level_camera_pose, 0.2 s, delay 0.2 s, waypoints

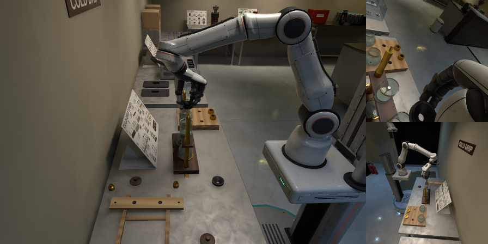R 37 487 954, 0 100 -1, 73 0 69, 51, tips 21 29 176, 34 101 178, 9 101 178, -14 61 79, -31 60 72. Base. Camera 840, 2 53 85, 100 -3 0
R509622488500600499573500569051t500500500i500500500m500500500r500500500l500500500 B500500500

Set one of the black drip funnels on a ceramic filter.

R509642491500600500572500569037t502517497i499491499m500491498l501500500 B500501500
